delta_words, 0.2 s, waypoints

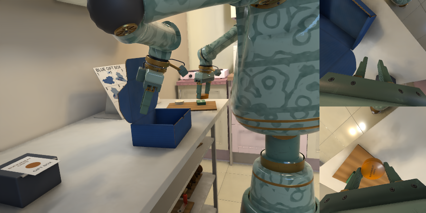R 204 229 1269, -12 99 12, -69 0 -72, 62. L -59 155 730, -36 92 14, 5 17 -98, 30. Base. Camera 1173, -2 21 98, 100 8 0

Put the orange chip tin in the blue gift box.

R left 28 up 7 near 46 ccw 3 close 5 L right 0 cw 1 B500500500
